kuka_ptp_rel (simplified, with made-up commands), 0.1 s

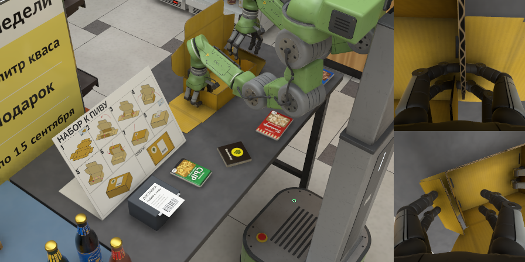R joints -5 -9 55 73 115 165 41, 476 -127 111, -1 15 -99, 29 95 14, 81, tips 18 -48 147, 18 48 147, -18 48 147, -18 -48 147. L joints -11 -9 58 47 39 -116 -41, 505 113 -3, 2 -1 -100, 1 100 -1, 0, tips 19 10 127, 18 -3 127, -18 -14 128, -18 0 127. Torso joints 717. Base. Camera -438 1264 1298, 46 -55 -70, -77 -64 0

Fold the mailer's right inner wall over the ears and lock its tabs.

R: PTP_REL {A1 1.14, A2 0.02, A3 0.55, A4 -0.99, A5 1.04, A6 -0.03, A7 5.54}
R: GRIP(80.8)
